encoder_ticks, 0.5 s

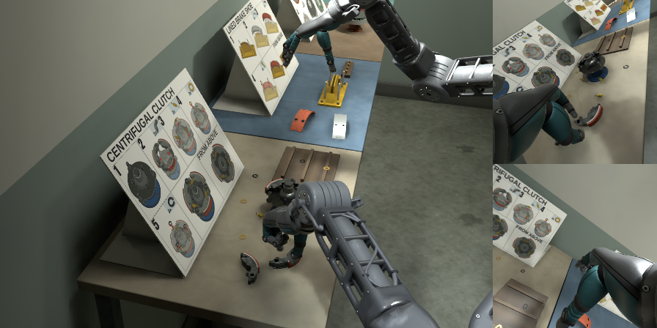R joints 52 37 -20 108 41 -107 28, 574 -276 260, 0 0 -100, 100 0 0, 96, tips 15 -12 123, 21 106 124, 4 106 125, -13 107 122. L joints 41 59 -51 121 57 -62 18, 491 180 54, 0 0 -100, -80 60 0, 15, tips 15 -26 125, 15 -68 126, 7 -43 74, -10 -41 66. Torso joints 289. Base. Camera 289 990 802, 28 -79 -55, -94 -34 1
2643,2464,1822,3282,2516,828,2365,96,15,-12,123,21,106,124,4,106,125,-13,107,122,2520,2720,1468,3427,2699,1343,2249,15,15,-26,125,15,-68,126,7,-43,74,-10,-41,66,289,0,0,2048

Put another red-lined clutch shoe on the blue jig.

2642,2464,1823,3282,2517,829,2364,96,15,-12,123,21,106,124,4,106,125,-13,107,122,2528,2696,1462,3410,2697,1338,2237,15,15,-26,125,15,-68,125,6,-43,74,-10,-41,65,289,0,0,2048
